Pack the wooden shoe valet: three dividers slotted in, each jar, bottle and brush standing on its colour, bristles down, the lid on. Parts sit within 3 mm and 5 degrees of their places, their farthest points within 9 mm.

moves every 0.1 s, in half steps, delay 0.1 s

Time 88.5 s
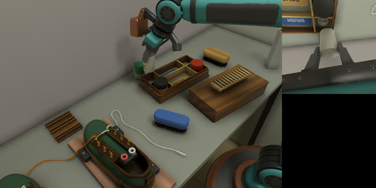C542 R502621439468592525437500422044

hold
hold
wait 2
R500506500502500502500
R500518500
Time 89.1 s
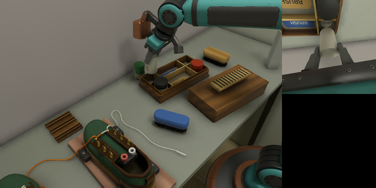C542 R503622439469592525437500422044

R500530500
R500540500
R502546500
R502548498
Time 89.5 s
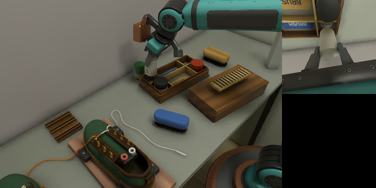C542 R502627439468591526437500422044

R502548498
R502546498
R502540498
R502532500
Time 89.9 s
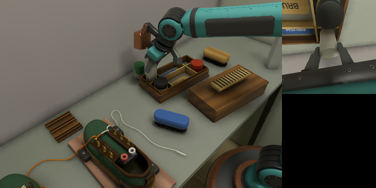C542 R502634439468591526437500422044

R502522500
R502514500
hold
R502502498
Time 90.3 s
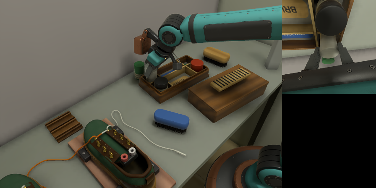C542 R502639439468591526437500422044

hold
hold
hold
R500498500500500500510
hold
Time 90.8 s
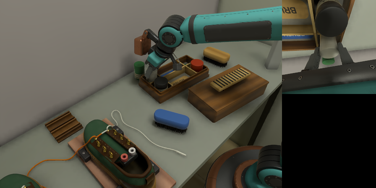C542 R502639439468591526437500422054

hold
hold
R502498498
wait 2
R502484498
R502470500500496500500
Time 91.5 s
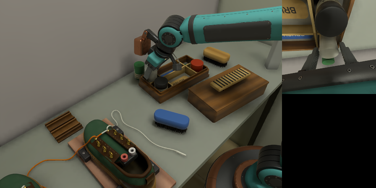C542 R502639439468591526437500422054

R500446498497484495500
R498432500494466487500
R492438501491438475500
R487452504491412464516
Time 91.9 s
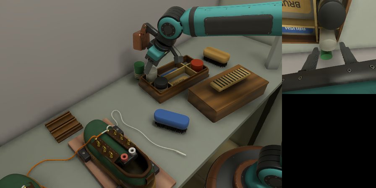C542 R502630439470593520448501414054

R484472510492394456500
R482484514495384453500
R483490518501382452500
R483492522507382452500
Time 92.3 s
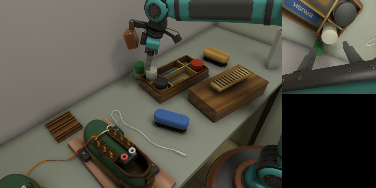C542 R499627441487599503504504400070

R483494524515382454500
R480494527520382456500
R477496531528382460500
R475498535532384462500
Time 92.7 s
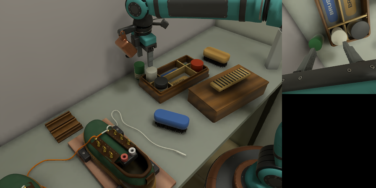C542 R496626445507599510563504423070

R471502536537388467500
R466506538536396473500
R471514532529422482500
R483520524518450490500
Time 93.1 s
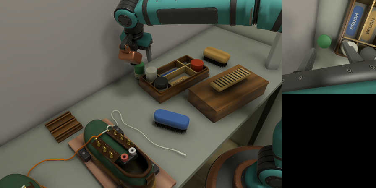C542 R491627451510594533595500469070

hold
R499510506
R502502502
hold
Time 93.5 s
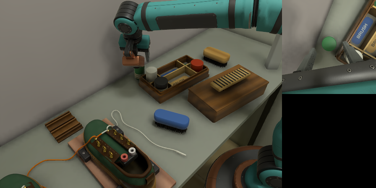C542 R490630452508592538598500479070

hold
R502506502502500500500
R503518507
R505534511
R504548513
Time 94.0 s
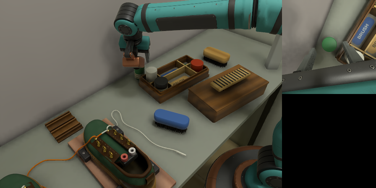C542 R490633453509592538598500479070

R504552513
R504550513
R505540509
R503526507
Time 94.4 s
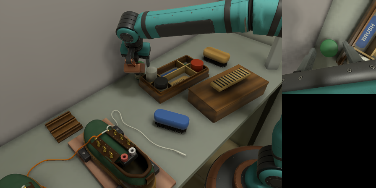C542 R491641455508592538598500479070

R504514503
hold
hold
R502498500500500502470
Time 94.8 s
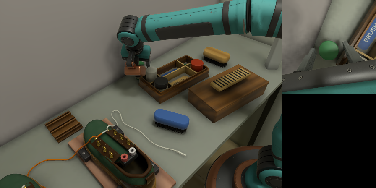C542 R491642456508592538598500479070

hold
hold
hold
hold
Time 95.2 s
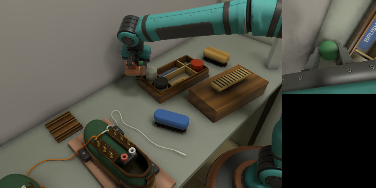C542 R491642456508592538598500479044

hold
R502486500
R502470500
R506438501500496500500
R512408502500494500500
R525374506500488500500
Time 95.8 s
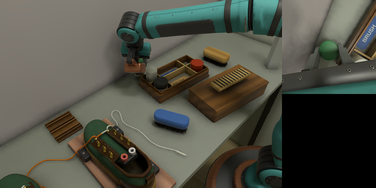C542 R491636456507592538598500481044

R543354510500482500500
R578368521500472500500
R613398530502462500500
R644436539502452500500
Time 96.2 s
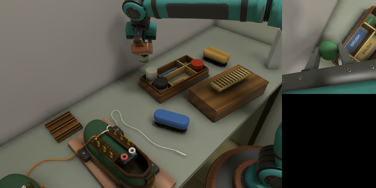C542 R503615459501592539600500496044

R664466541502448500500
R672488542500448500500
R670502540500450500500
R653514536500458498500
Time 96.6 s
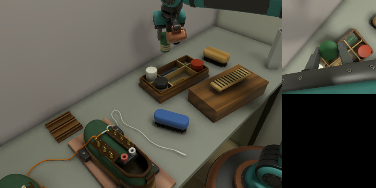C542 R525612464491592538598501521044

R629522530502468498500
R588528520502480498500
R553528512
R523520505
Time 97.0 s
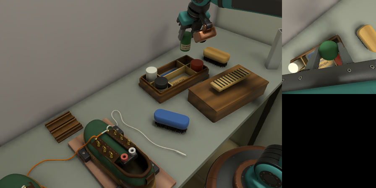C542 R542616468486592537594501535044

hold
hold
hold
R500498498
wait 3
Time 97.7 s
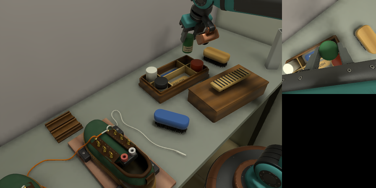C542 R543618468486592537594500535044

R502508498
R502518498
R502532498
R500540498
R500546498
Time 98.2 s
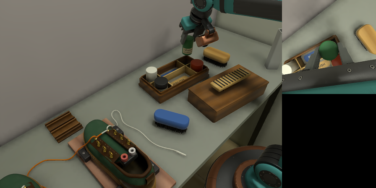C542 R543622468486592537594500535044

R500548498
R502550498
R502550498
R502550498
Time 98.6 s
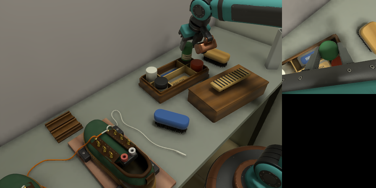C542 R543631468486592537594500535044

R502548498
R500540498
R502532498
R500520498
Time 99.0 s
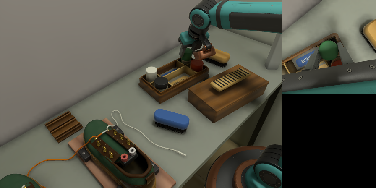C542 R543637468486592537594500535044

R502514498
hold
hold
hold
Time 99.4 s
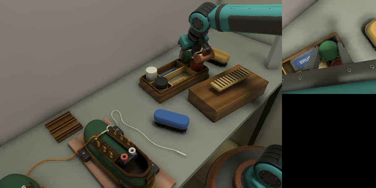C542 R543639468486592537594500535044

R500500498500500500510
hold
hold
hold
hold
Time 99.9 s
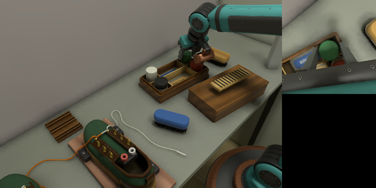C542 R543639468486592537594500535054

hold
R502484500
R502468498498502500500
R501444490494516499500
R501428476488536498500
R496432443478564499500
